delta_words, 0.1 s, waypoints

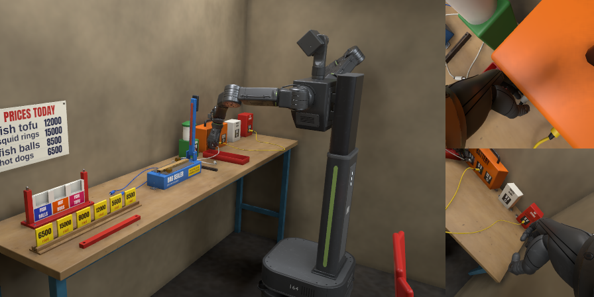R 467 417 2528, 0 100 0, -94 0 34, 17, tips 14 19 90, 14 60 91, 5 37 62, -8 34 55, -18 33 50. L -24 585 2233, 24 82 51, 54 -55 63, 19, tips 12 -23 105, 20 -55 105, 5 -54 105, -8 -34 55, -19 -34 49. Base. Camera 627, 1 26 97, 100 -4 0

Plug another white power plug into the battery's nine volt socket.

R away 1 tipaway 0 open 1t500499500i501500500m500500500r500499499l500500499 L down 1 near 1 cw 1 tipleft 1 open 1t500499500i501499500m500498500r500500500l500500499 B500500500
